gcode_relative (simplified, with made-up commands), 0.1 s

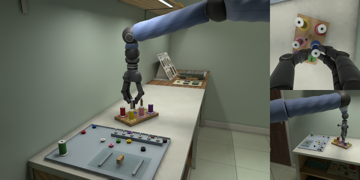R 822 -706 100, 0 0 -100, 97 -23 0, 16, tips 0 -20 176, 15 18 178, -15 17 178. Base. Camera 408 299 450, 36 -90 -26, -93 -37 -1

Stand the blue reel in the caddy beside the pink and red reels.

G91 G1 X-0.9 Y-0.1 Z-2.0 A0.0 B0.0 C0.0 S0.7
